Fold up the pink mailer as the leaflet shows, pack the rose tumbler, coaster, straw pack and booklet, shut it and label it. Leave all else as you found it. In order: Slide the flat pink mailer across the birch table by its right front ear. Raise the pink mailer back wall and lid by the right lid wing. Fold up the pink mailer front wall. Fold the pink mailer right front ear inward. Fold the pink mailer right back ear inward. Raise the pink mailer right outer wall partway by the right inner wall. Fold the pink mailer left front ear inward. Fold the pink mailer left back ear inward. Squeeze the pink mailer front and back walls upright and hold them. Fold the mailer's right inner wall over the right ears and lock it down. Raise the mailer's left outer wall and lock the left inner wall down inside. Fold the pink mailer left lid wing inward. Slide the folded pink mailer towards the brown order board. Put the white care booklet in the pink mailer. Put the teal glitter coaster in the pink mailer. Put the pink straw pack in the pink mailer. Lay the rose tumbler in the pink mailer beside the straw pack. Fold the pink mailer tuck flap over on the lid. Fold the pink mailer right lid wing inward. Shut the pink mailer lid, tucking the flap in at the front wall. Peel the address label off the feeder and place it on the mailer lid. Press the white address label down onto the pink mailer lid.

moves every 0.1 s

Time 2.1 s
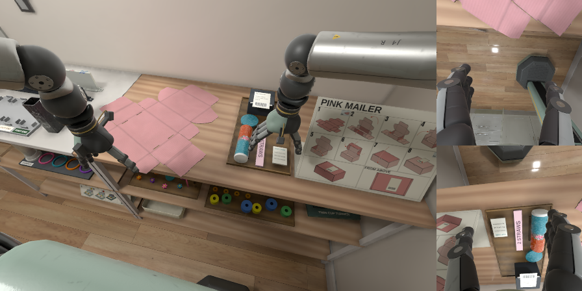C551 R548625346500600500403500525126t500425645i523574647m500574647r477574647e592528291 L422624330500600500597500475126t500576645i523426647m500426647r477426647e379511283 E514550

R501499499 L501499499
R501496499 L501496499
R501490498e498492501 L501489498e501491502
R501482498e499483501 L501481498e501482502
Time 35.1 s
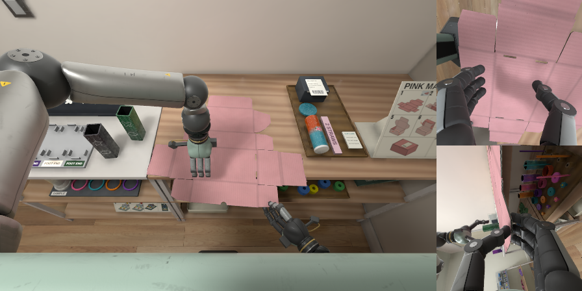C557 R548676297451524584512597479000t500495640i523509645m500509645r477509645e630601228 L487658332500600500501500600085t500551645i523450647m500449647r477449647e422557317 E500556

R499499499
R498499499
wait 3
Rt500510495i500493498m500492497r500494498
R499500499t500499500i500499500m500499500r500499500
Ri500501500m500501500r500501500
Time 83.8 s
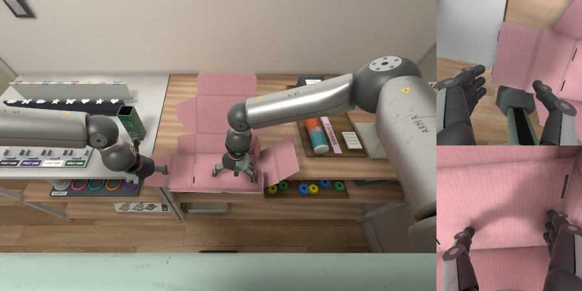C557 R516673327500600500600500497126t500427644i523572646m500572646r477572646e577560316 L442662323501597526599496510086t500552645i523450647m500449647r477450647e379553293 E500556

Rt500502501i500497501m500497501r500498501 L501499501
L502499502
Rt500503502
Rm500497501r500497501
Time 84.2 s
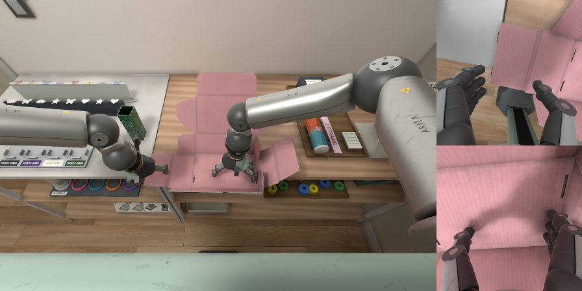C557 R517673327500600500600500497126t500427644i523572646m500572646r477571646e577560316 L442662324501597526599496510086t500552645i523450647m500449647r477450647e379553293 E500556

Ri500496501
Rm500496502
Rt500504502r500497502 L501501495501499500500
Ri500496502 L500507473506495498500e486517483
L499513451511492497500e477531469
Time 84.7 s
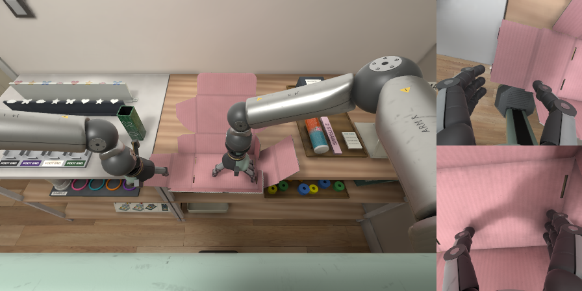C557 R516673327500600500600500497126t500427645i523571646m500571646r477571646e577560315 L442664319501596529599495513086t500552645i523450647m500449647r477450647e376556290 E500556

L499515442510493498500e476537462
Rt500505502r500497501 L503513448507496499500e482533466
Rm500496501 L516509467e504526498
L530506483501499500500e531531531
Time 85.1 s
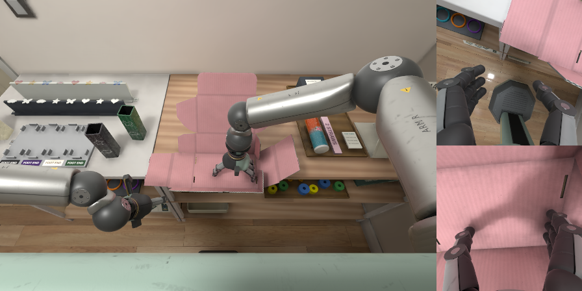C556 R517673328500600500600500497126t500427645i523571647m500571646r477571647e578560317 L444669298501592540598490519086t500552645i523450647m500449647r477450647e372570281 E500556

Rm500495501r500496501 L531502499e535526536
Rm500495502 L513500517500501499500e509502509
Ri500496502 L497498530499503499500e488485491
Rt500506502 L494497534498504500500e490485496
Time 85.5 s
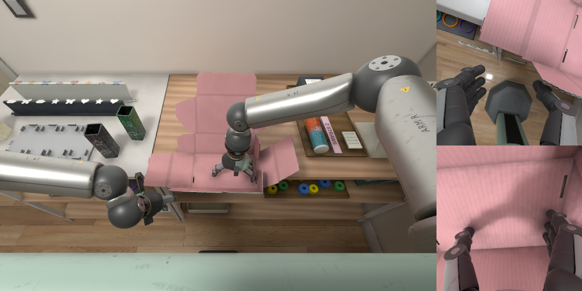C557 R516673327500600500600500497126t500426645i523571647m500571647r477571646e576560316 L450669303503592540598489518086t500552645i523450647m500449647r477450647e377573287 E500556

Ri500496501 L500495535498504500500e499487505
Rt500506502 L506495532498505500500
Rt500506502i500495501 L511494530497506501500
Rm500495502r500496502 L515493528495508502500t500500499
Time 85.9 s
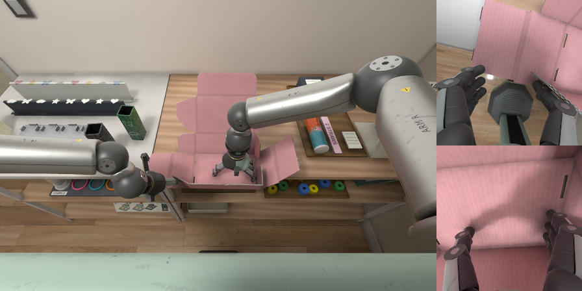C557 R517673328500600500600500497126t500427645i523571646m500571647r477571646e577560316 L452667317505593536599491510085t500552645i523450647m500449647r477450647e379569291 E500556

L520493525494510503500
Rt500507502m500494502 L527494521492510502500
L532496513488508502500t500502500
Rr500495501 L534498503484504503500t500502500e545491534
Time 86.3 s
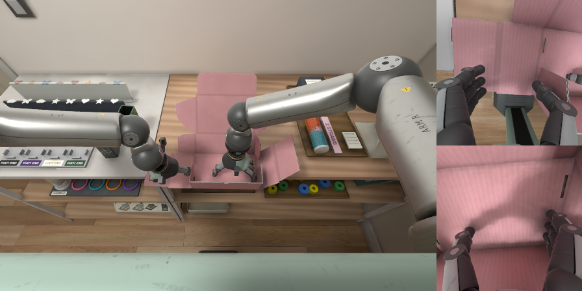C557 R517673327500600500600500497126t500427645i523571646m500571647r477571647e577560316 L463665325506597523600495497084t500551645i523450647m500449647r477450647e391566302 E500556

Rm500494501 L534501492485501504500e548491532
L532503482491500504500e542500523
R502511499t500508503i500495502 L524504479497500503500e530507513
Rm500494502r500495502 L512503487t500502500
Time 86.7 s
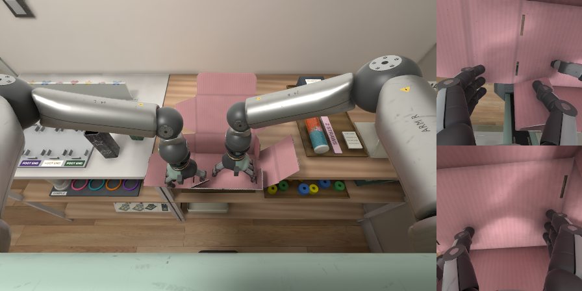C557 R516673327500600500600500497126t500426644i523570646m500571646r477571646e576560316 L475666318501600509600500496085t500552645i523450647m500449647r477450647e407565312 E500556

hold
Rt500509503 L500501500
hold
hold
Rt500509503
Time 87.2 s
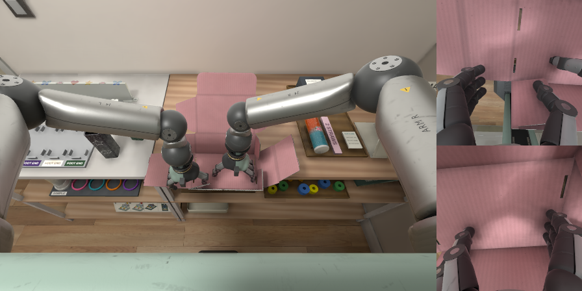C557 R516673327500600500600500498126t500427645i523571647m500571646r477571646e577560316 L476667317501600509600500496086t500553645i523450647m500449647r477450647e409565312 E500556

L500501499
hold
Rt500510503r500494502
hold
Lt500499500
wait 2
Rm500493503
Rt500511503
Rr500493502
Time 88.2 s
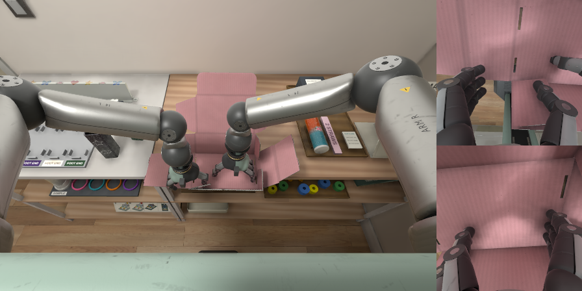C557 R516673327500600500600500498126t500427645i523571647m500571647r477571646e577560316 L476667317501600509600500496086t500553645i523450647m500449647r477450647e408566312 E500556

Lt500499500
Ri500494502
hold
Lt500499500
Rt500511504
hold
Rr500493503
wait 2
Rm500492502
Rt500511503r500493502 L500500501
L489495510502500501500
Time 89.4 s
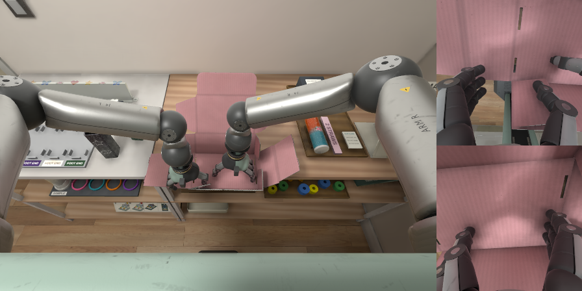C557 R516673327500600500600500498125t500427645i523570647m500570647r477570647e577560316 L476667317501600509600500496086t500552645i523450647m500449647r477450647e408566312 E500556

L475489521505500500500t500499501
L464489519507496497500
Rt500512504 L457492512508491494500
L456497520505489493500t500501500
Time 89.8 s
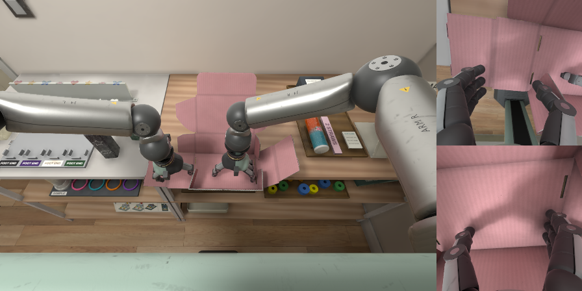C557 R516673327500600500600500498125t500427645i523570647m500570647r477570647e576560316 L461663325504598518600495503085t500552645i523450647m500449647r477450647e392562303 E500556

L459501536500489494500
Rt500512503m500493501 L464504548496489495500
Rt500512503 L469504553495489495500
Rr500493502 L479505555496489496500
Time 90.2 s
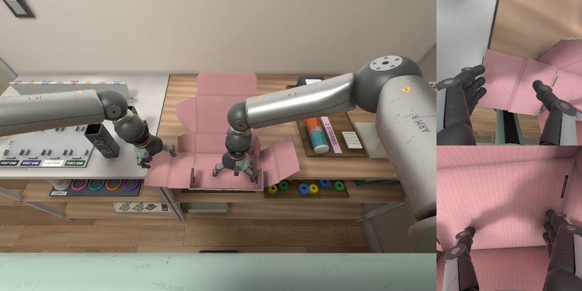C557 R517673327500600500600500498124t500428645i523571647m500570646r477571647e577560316 L447664341509598516598488518086t500552645i523450647m500449647r477450647e383561296 E500556

Rm500494502 L492506558496488496500e525504521
L513506547497490497500e535504528
Rt500512503m500495502 L532504531498493498500
L527501505500497499500
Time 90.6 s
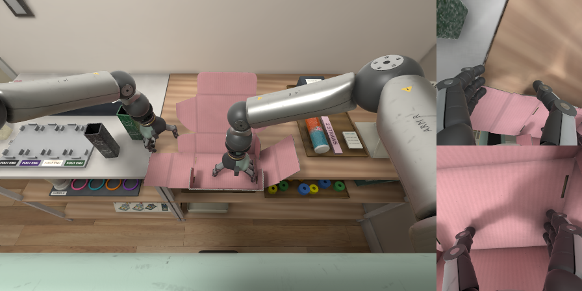C557 R516672327500600500600500498124t500428645i523571647m500570646r477571647e577560315 L450667364512599512592484535086t500552645i523450647m500449647r477450647e396563306 E500556

L509499479
L499499467502501500500
L500499467503502500500t500499500
Rm500496503 L505498470505503501500
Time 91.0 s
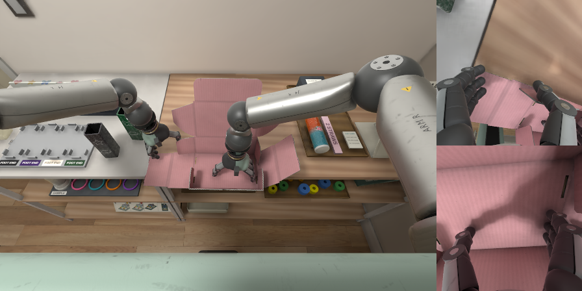C557 R516672327500600500600500498124t500428645i523571647m500570646r477571647e577560316 L452666354513598514593483534086t500553645i523450647m500449647r477450647e390563302 E500556

Rr500492502 L510498472507505502500
L517499475510507504500t500500499
L522500478514509506500
Ri500495501m500495501 L528499486515511508500
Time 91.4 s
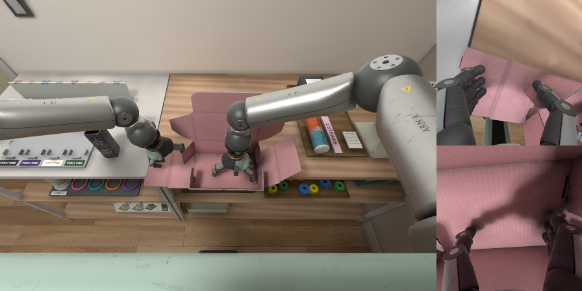C557 R516672327500600500600500498124t500429645i523570647m500570647r477569647e577560316 L458665342510595529596483521085t500552645i523450647m500449647r477450647e387564299 E500556

Rt500510503 L530499495514513510500
Rr500495502 L530499504511514512500
Rr500495501 L528500511508513513500t500501500
Rt500510504i500497501m500496501r500496501 L526503518504509508500
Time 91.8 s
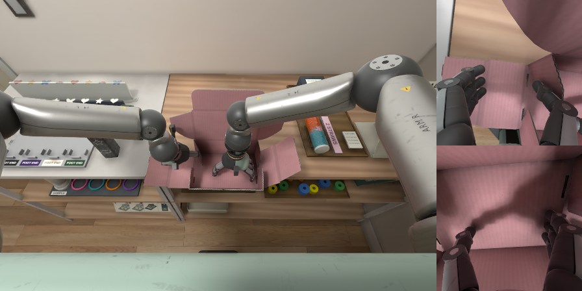C557 R516672327500600500600500498124t500429645i523569647m500570647r477569647e577560316 L470665343503590544600497500084t500551644i523450647m500449647r477450647e400566308 E500556

L526507521499504503500
L518506515
Rt500509503i500498501r500497502 L507502506
Rr500498502 L501500501t500502501
